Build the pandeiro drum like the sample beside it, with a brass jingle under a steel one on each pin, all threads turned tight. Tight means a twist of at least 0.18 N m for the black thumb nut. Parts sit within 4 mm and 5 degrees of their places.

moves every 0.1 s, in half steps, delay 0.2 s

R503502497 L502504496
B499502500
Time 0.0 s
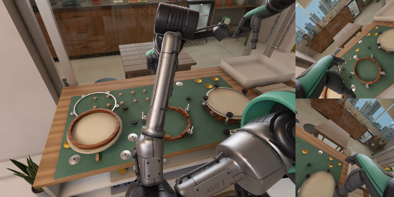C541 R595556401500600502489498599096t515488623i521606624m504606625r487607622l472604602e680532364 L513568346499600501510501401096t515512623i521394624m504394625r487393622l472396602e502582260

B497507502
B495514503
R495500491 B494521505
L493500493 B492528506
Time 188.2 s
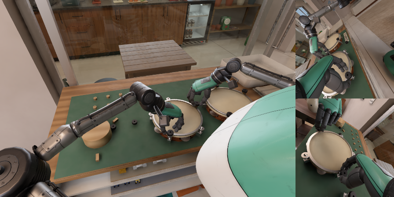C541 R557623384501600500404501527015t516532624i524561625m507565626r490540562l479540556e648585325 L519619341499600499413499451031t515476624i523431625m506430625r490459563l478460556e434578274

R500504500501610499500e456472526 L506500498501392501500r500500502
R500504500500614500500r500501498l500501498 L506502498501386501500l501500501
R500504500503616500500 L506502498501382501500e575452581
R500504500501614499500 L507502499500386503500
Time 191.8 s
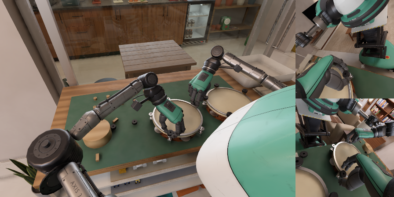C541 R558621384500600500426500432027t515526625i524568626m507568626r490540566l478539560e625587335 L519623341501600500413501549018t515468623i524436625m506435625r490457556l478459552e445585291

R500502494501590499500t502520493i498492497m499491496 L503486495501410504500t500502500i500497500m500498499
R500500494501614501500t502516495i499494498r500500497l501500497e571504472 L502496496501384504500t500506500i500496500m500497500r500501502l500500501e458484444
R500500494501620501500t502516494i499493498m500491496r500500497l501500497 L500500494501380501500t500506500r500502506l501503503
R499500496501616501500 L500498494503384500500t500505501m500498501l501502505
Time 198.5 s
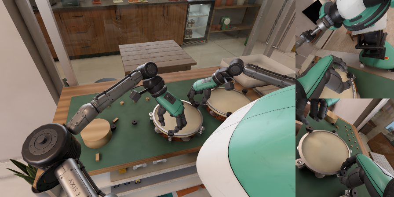C541 R558620384500600501406500535021t515530625i525564626m506568626r490542558l478542552e649583324 L515612342500600500413500549036t515478624i524428625m506428626r490460566l478461559e445580290

R547484442500466500500i499507500m500503500l500499503 L399498534500512500500e517504519
R559494431500462500500m500499500r499500503l501499506 L399500531499512501500e523504525
R565500426497460500500r500500502e527512479 L398502529499510501500e528506531
R565500423497460500500r500500502 L399502531501510501500e536504540
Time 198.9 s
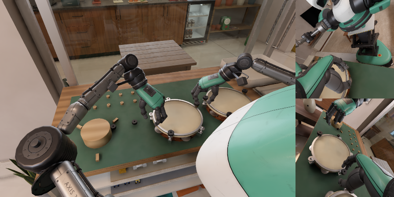C541 R563615378500600501402500521036t515522625i524573625m506574625r490541562l478540554e653584320 L499611348501600500416500554036t515478624i524428625m506428626r490460566l478461559e444580289

R561498427497462500500r500500502 L405506528501510501500e543494542
R558502433497464500500l500500501 L414512523499512501500e554468543
R547510445497468500500r500499501 L425518518500510503500e559456549
R538516458499472501500r500499501 L440518513500510503500e568460549
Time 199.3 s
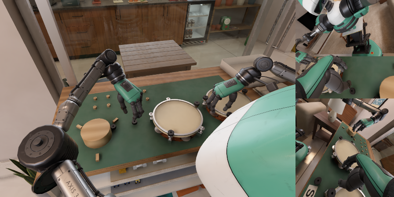C541 R577615362500600501400501491036t515521625i524573626m506572625r490541565l479539559e665585309 L476611355501600499421501561036t515478624i524428625m506428626r490460566l478461559e446577290

R527520468500476500500 L453524507500510503500e577466557
R520538477499474499500 L459534502500510503500e579484558
R509556486497472500500 L466548498499510501500e578514564
R505562493497474500500 L481558493497510500500e564540560
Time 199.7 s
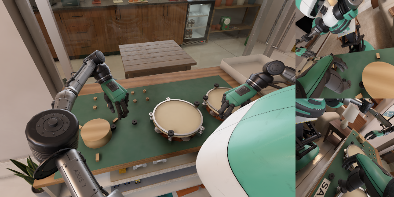C541 R583617355500600501403500474036t515521625i524573626m506572625r490540566l479539559e667587305 L465615359501600498424502565036t515478624i524428625m506428626r490460566l478461559e451568292

R502556496500478500500 L497558487e544556555
R500536497500486500500 L507544481497506503500e527558543
R500514497
hold
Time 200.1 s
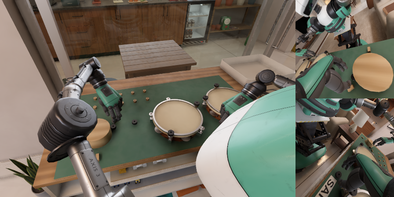C541 R584629354501600500409500458036t515521625i524573626m506572625r490540566l479539559e667589306 L459623362501600499427501568036t515478624i524428625m506428626r490460566l478461559e457566296

hold
hold
hold
hold
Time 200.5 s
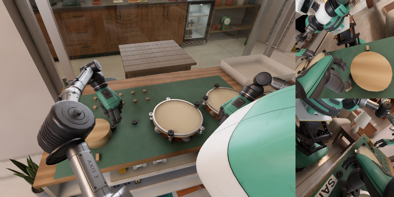C541 R584630354500600500411500455036t515521625i524573626m506572625r490540566l479539559e666590307 L458625361500600499427500568036t515478624i524428625m506428626r490460566l478461559e456567296

R500498494
hold
R502498496
hold
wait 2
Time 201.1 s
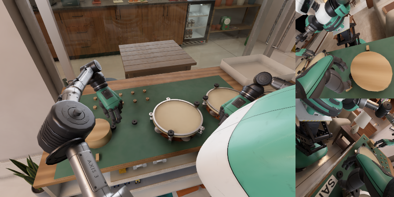C541 R584630353500600500410500455036t515521625i524573626m506572625r490540566l479539559e666590307 L458625361500600499427500568036t515478624i524428625m506428626r490460566l478461559e456567296

R502516496 L514526480
R502530496 L514542480496506498500e526564541
R502534496 L514554480e522574540
R500526497t500503500i500496500m500497500 L512554481e526570538
R502514496t500506500i500494500m500495500 L512544481e529562536
